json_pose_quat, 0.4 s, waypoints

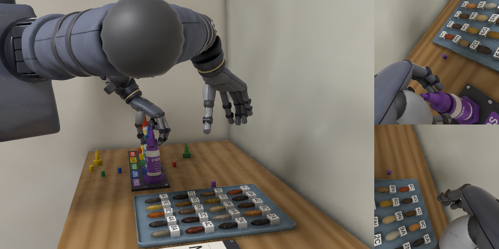R 406 -315 237, 0 0 -100, 96 30 0, 96, tips 15 -12 123, 21 106 124, 4 106 125, -13 107 122, -28 104 102. L 450 48 137, -1 1 -100, -61 79 1, 38, tips 16 -20 125, 24 -73 126, 7 -73 125, -10 -41 66, -22 -39 59. Base. Camera -173 -949 395, 60 78 -18, 79 -61 -5
{"right": {"position": [0.406, -0.315, 0.237], "rotation": [0.001, 0.593, 0.805, 0.001], "gripper": 0.096, "thumb": [0.015, -0.012, 0.123], "index": [0.021, 0.106, 0.124], "middle": [0.004, 0.106, 0.125], "ring": [-0.013, 0.107, 0.122], "little": [-0.028, 0.104, 0.102]}, "left": {"position": [0.450, 0.048, 0.137], "rotation": [0.003, 0.322, -0.947, -0.005], "gripper": 0.038, "thumb": [0.016, -0.020, 0.125], "index": [0.024, -0.073, 0.126], "middle": [0.007, -0.073, 0.125], "ring": [-0.010, -0.041, 0.066], "little": [-0.022, -0.039, 0.059]}, "base": [0.000, 0.000, 0.000]}

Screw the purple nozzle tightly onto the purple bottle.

{"left": {"position": [0.451, 0.048, 0.137], "rotation": [0.002, 0.653, -0.757, -0.002], "thumb": [0.016, -0.019, 0.125], "index": [0.024, -0.073, 0.125], "middle": [0.007, -0.072, 0.125], "ring": [-0.010, -0.040, 0.066], "little": [-0.021, -0.039, 0.059]}}
